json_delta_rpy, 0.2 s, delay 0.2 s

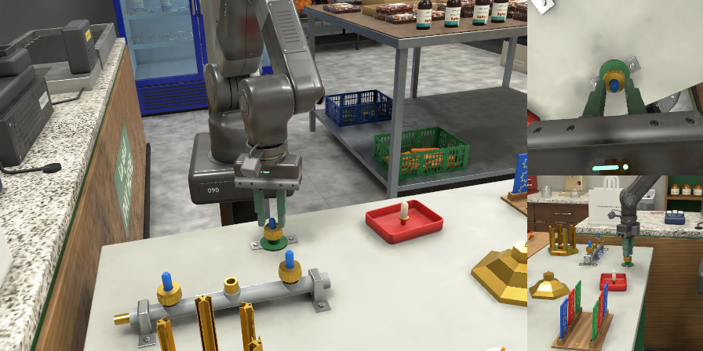R 457 50 53, 0 0 -100, -28 -96 0, 26. Camera 1181 7 495, -90 4 -44, 7 100 -6

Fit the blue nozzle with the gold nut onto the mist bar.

{"arm": {"grip": 0.06}}
